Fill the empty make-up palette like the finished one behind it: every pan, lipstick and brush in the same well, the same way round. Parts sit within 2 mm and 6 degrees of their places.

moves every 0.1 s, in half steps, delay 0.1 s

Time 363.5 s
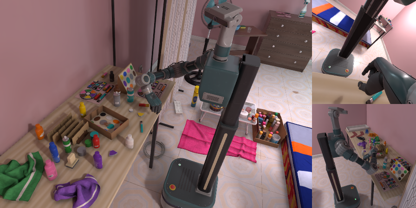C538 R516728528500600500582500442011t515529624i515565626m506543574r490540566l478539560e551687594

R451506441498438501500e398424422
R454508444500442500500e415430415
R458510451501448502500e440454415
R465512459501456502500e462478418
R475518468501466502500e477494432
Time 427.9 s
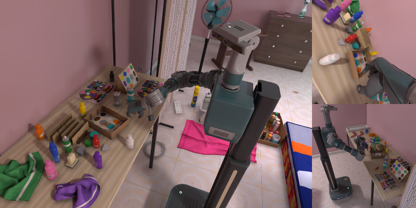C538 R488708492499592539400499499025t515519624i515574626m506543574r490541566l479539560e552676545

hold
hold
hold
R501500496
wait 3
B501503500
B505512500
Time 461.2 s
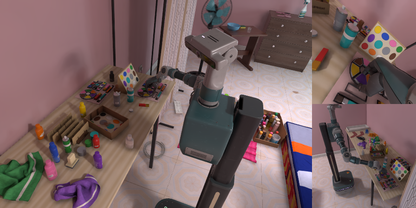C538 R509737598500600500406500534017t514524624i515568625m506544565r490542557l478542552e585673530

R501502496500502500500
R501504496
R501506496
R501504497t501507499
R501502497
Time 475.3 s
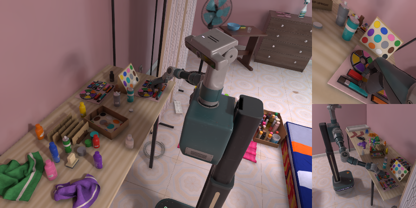C538 R520738599500600500406500533005t515532624i516559625m507545565r490542558l478541552e591669530

R501496496
hold
R501498497
hold
hold
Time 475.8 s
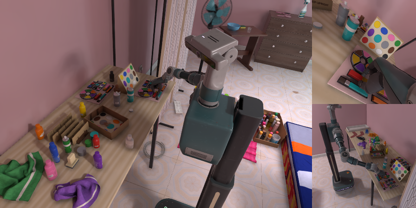C538 R520738599500600500406500533005t515532624i516559625m507545565r490542558l478541552e591669530

hold
Rt501505499i501496499
Rt500501500i500499500
Rt500499500i500501500
Rt500499500i500501500
Rt500499500i500502500
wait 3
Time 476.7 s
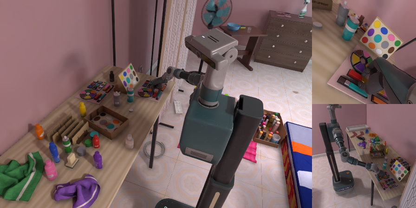C538 R520738599500600500406500533008t515530624i516561626m507545565r490542558l478541552e591670530

hold
R503496495t500501500
Ri499501500m500500501r500500501l500500501
Ri499502500m500500502r500500502l500499502
R501494497l501498502
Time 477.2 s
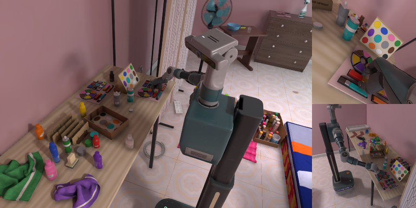C538 R520738599500600500406500533008t515531624i515562626m507545565r490541559l478541553e591669530

R501490497m500500502r500500502l501499502
R501486497m500500502
R503484497r500499501
R503484497m500499503r500499502l500500501
Rm500499504r500499503l500500502
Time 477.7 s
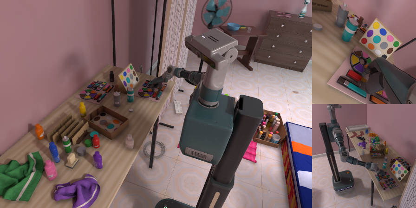C538 R520736599500600500406500533008t515531624i515563626m507545568r490541561l479540555e592668530

Rm500499504
R501498496m499499503r500500502l500500502
Rm499500502r500500502l500500502
R501496496m500500502
R501492497
R501490497l500499501
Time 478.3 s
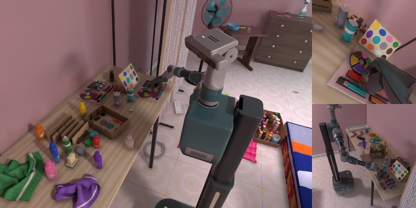C538 R520735599500600500406500533008t515531624i515563626m506543574r490540565l478540559e592667530

hold
R503494495
Rl501500500
hold
hold
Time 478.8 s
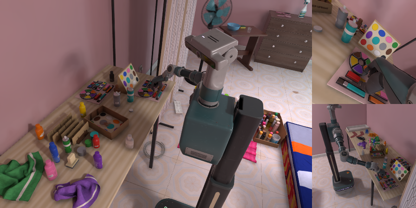C538 R520734599500600500406500533008t515531624i515563626m507543574r490540566l478539560e593667530

Rt499493501i499508501
Rt499479502i499523502
Rt500469501i499532500
Rt501468498i500529497
Rt501476496i501520496
hold
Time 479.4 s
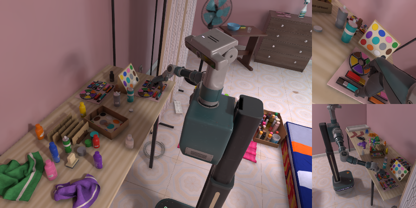C538 R520734599500600500406500533054t515501626i514595626m507543574r490540566l479539559e593667530

hold
hold
hold
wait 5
R501484496t500511502i500495502
R501470491t500516502i500490502
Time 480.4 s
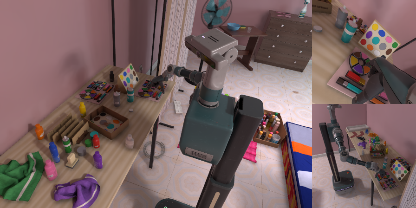C538 R520734599500600500406500533072t515488623i515606624m507543574r490540566l479539559e593667530

R497460473502504499500t500516498i500489502
R492466450502510499500t500512492i500488497
R482476420500514500500t500511485i500490493e547474491
R475488401498516501500t500509485i500490487e545496483
R470498392498518501500t501508491i501489485
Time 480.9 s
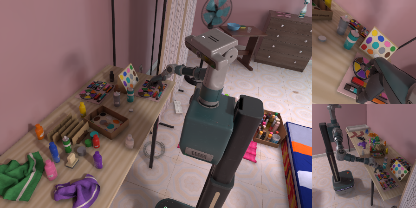C538 R517727587500600500408500539037t516512613i515585621m507543574r490540566l479539559e601658530

R462502392500520500500t500505496i501490490
R452504394501522502500i501497495
R443508399498524501500t500502499i500498499
R432514409498524501500t500502499i500497499m500500499e461536504
R422516423500526500500i500499500m499500500e443564500
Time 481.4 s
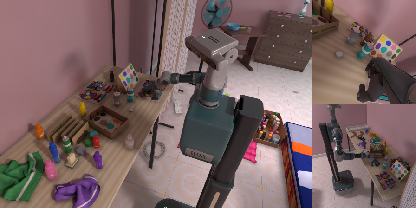C538 R505728562500600500417500556025t516519606i516575608m507543574r490540566l479539559e605660528

R415520435500524500500i500498500m500500499
R413520449500522500500i500501500m500500501
R418520462500518500500
R429522471501516502500i500501500
R451528480501512502500
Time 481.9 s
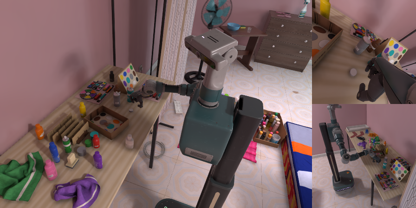C538 R484734549501600500429501571024t516520606i516574607m506543575r490540566l479539559e587681525

R470532487500508500500
R487528492m500500499
R494520496
hold
R502502499
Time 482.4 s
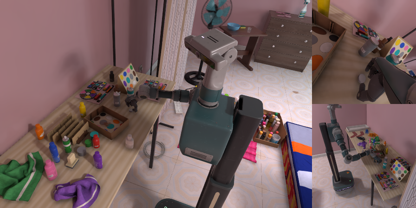C538 R479741547500600500433501574024t516520606i516574608m506543574r490540566l479539559e578689520

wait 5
R499500498
hold
hold
hold
hold
R502502499
R501506502
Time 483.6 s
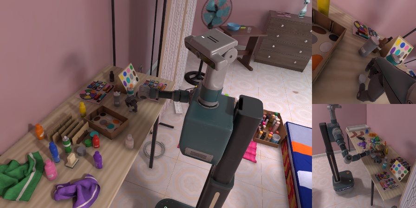C538 R478741547500600500433500574024t516520606i516574608m506543574r490540566l479539559e578690520

R501510502
R502510499
R501510497
R501510497
R499510498
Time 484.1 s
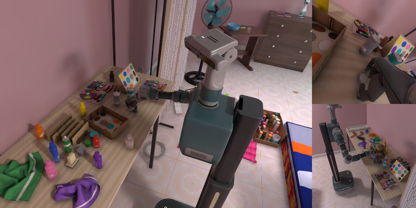C538 R479744547500600500433501574024t516520606i516574608m506543574r490540566l479539559e578690519

R501510497
R501510497
R502510499
R502510499
R501496497
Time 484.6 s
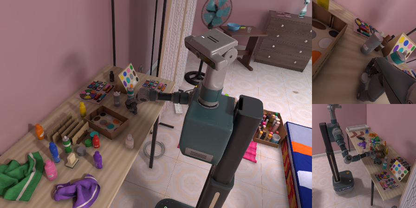C538 R478746547500600500433500574023t516520606i517574607m506543574r490540566l479539559e578691519

hold
hold
hold
hold
hold
R501494497t501504500i500495500
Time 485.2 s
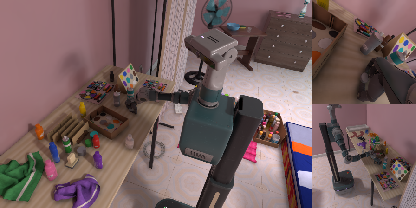C538 R478746547500600500433500574024t516520606i516574607m506543574r490540566l479539559e578691519

R501490497
Ri501495500
Rt501503500i501495500
Ri500495500
Rt500502500i500495500
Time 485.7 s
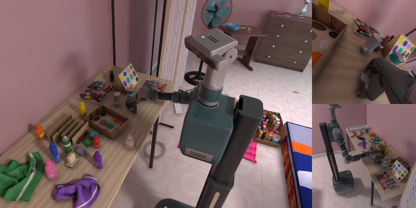C538 R478745547500600500433500574015t517525606i518567608m506543574r490540566l479539559e578691519

Rt500498500i500499500
Rt500501500i501498499m500500499r500500499l500500499
Rt500503499i501497498m500500497r500500497l500500497
Rt500505499i500496499m500500497
Rm500500497r500500497l501500497
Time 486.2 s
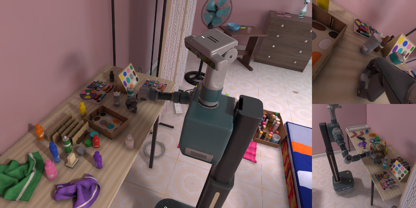C538 R478745547500600500433500574014t517526606i518565608m506543572r490540564l479539558e578691519

Ri501495498m500500497r500500497
R502498499m500500497l500501498
R502486499m500500497r500500497l500500498
R504470499
R515454506m500500497r499501498l500501498
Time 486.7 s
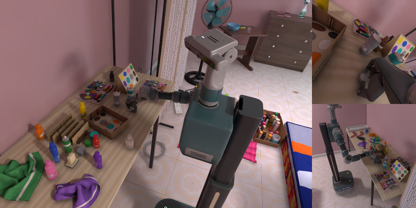C538 R479743548500600500433500574013t517527607i518566608m506543567r491540559l479539554e578691519

R530446513
R549438528501502502500
R563436538m500501499r500502499l500501499
R566442554
R563456568
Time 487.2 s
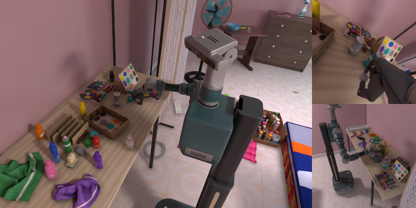C538 R489729554499600500434499575013t517527607i518566608m506544564r490542557l478541552e587681525

R551484584
R538506595
R527524601
R517526602502502499500
R511528596
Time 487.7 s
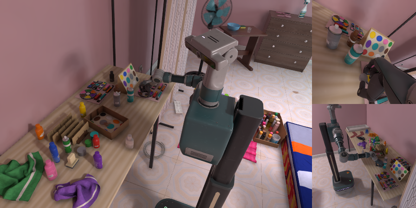C538 R499728577500600499433500575014t517527607i518566608m506544564r490542557l478541552e594670529

R506526587
R504524577
R502520565
R501522546
R499526530
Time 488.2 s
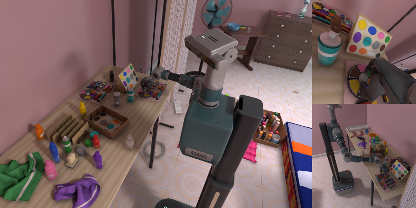C538 R501735598500600499434500575014t517527607i518566608m506544564r490542557l478541552e583674529

R501522515
R501516504
R502508499
hold
hold
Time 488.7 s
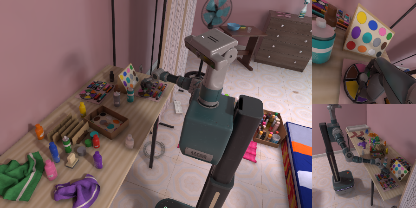C538 R500740601500600500434500575014t517527607i518566608m506544564r490542557l478541552e578677529

R501498496
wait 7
R503498497
R507500496
R508502497
R506504498
R501506497
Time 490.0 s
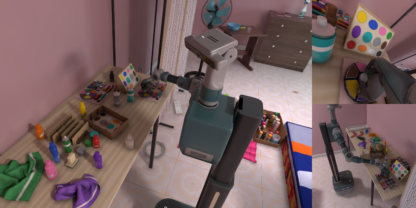C538 R501740601500600500434500575014t517527607i518566608m506544564r490542557l478541552e578677528

R501506496
R501506496
R503504497
R501498497
hold
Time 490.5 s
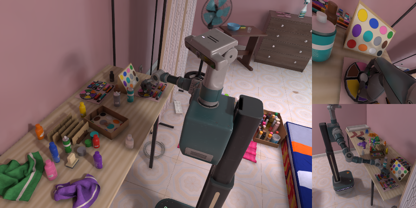C538 R501742601500600500434500575014t517527607i518566608m506544564r490542557l478541552e578678528

hold
hold
Ri500496499
hold
hold
R503498497t500501499i500499499
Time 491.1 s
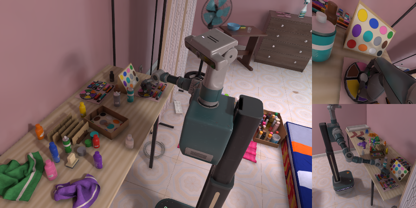C538 R501742601500600500434500575014t517527607i517566608m506544564r490542557l478541552e578678528

Rt500499500i501500500
Rt500498500i500501500
Rt500497500i500502500
Rt500497500i500503500
Rt500496501i500504500
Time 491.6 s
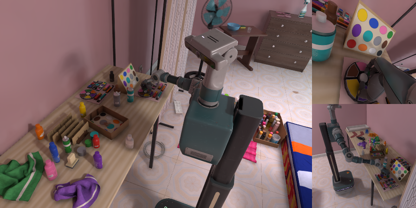C538 R501742601500600500434500575016t517525607i518567608m506544564r490542557l478541552e578678528

Rt499496500
Rt499499500
hold
hold
R501496497i499501500
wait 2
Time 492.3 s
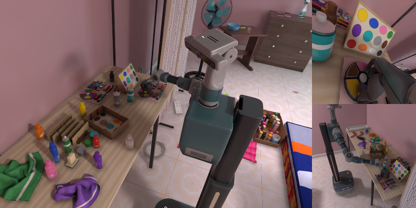C538 R501742601500600500434500575021t517522607i517571607m506544564r490542557l478541552e578678528

R501496496m500499505r500500502l501498503
R501492496m500500506r500497504
R501488497m500500506r500498506l500499506
R501484497m500500505l500499504
R501484496m500500504r500500504l500500504
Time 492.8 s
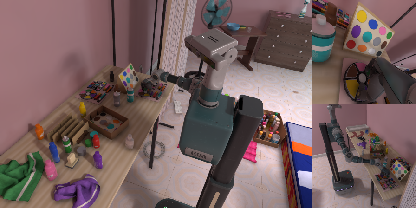C538 R501740601500600500434500575021t517522607i517571607m506544571r490540562l478539557e578677528

hold
R503494497r500500502
hold
hold
R501484497t500498499i500502500
R503468501t499493501i499508501
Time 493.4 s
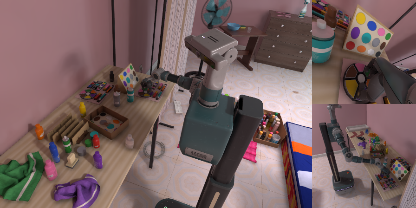C538 R501739601500600500434500575021t517522607i517571607m506544574r490540566l478539560e579676529

R512454517t498488509i499510508
R521448533i499507507
R530440553i499506506
R535436562t499498501
R539436567
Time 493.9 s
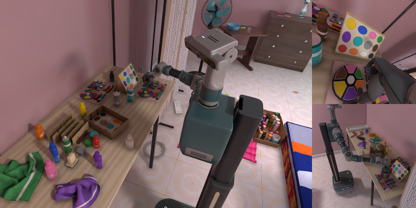C538 R505728608500600500434500575039t515510615i515582615m506544574r490540566l478539560e579671531

R540438563t501500500
R535446556t501500500
R530452547502500499500
R523460539
R520466529
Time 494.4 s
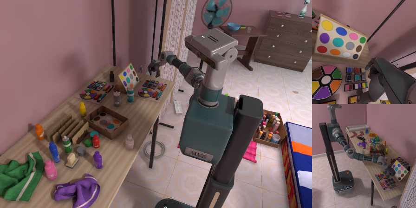C538 R514714624499600500434500575040t515509615i515585617m506544574r490540566l478539560e572664535

R515476518
R510484511
hold
hold
R504496492
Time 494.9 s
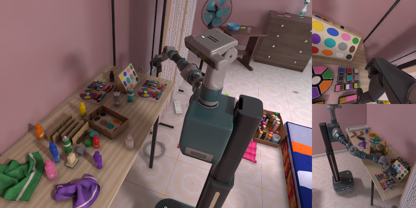C538 R517709630500600500434500575040t515509615i515585617m506544574r490540566l478539560e565659536

hold
hold
hold
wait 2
R503498491
hold
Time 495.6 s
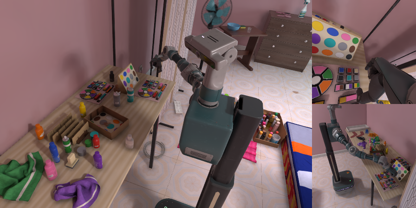C538 R517709630500600500434500575040t515509615i515585617m506544574r490540566l478539560e565659536

hold
hold
hold
hold
hold
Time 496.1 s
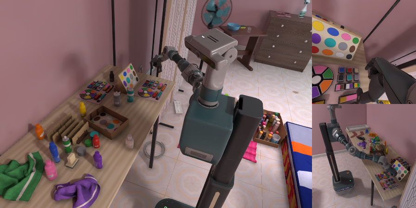C538 R517709629500600500434500575040t515509615i515585617m506544574r490540566l478539560e566660536

hold
hold
hold
hold
hold
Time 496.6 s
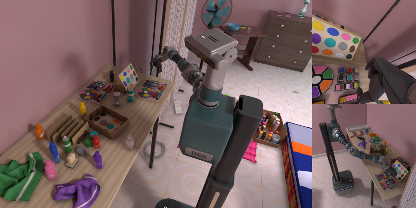C538 R517709629500600500434500575040t515509615i515585617m506544574r490540566l478539560e566660536

done
